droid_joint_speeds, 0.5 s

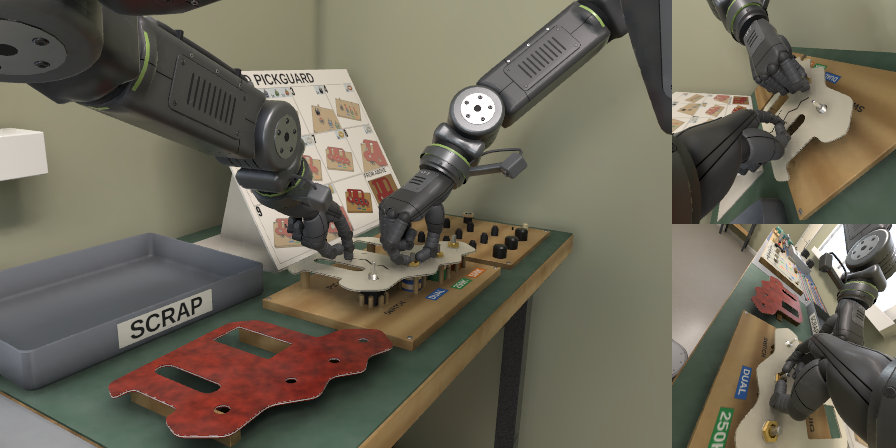R joints 91 30 -127 100 121 -18 -49, 440 -25 30, 1 6 -100, 3 100 6, 4, tips 14 26 89, 15 50 90, 5 36 61, -8 34 54, -18 33 49. L joints 74 44 -103 101 72 -27 -11, 495 79 33, 15 -2 -99, -32 94 -7, 0, tips 28 -66 80, 25 -94 101, 5 -33 54, -8 -32 50, -19 -32 46. Torso joints 792. Base. Camera -69 461 273, 78 -57 -26, -59 -81 1

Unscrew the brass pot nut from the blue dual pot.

[-0.23, -0.53, 0.32, -0.92, 0.22, -1.53, -1.64, 1.00, -0.001, 0.001, 0.000, 0.000, -0.003, 0.000, 0.000, 0.000, -0.005, 0.000, 0.000, -0.003, -0.001, 0.000, -0.003, -0.01, -0.01, 0.00, -0.01, 0.00, 0.01, -0.01, 1.00, 0.000, 0.000, 0.000, 0.000, 0.000, 0.000, 0.000, 0.000, 0.000, 0.000, 0.000, 0.000, 0.000, 0.000, 0.000, 0.006, 0.000, 0.000, 0.000]
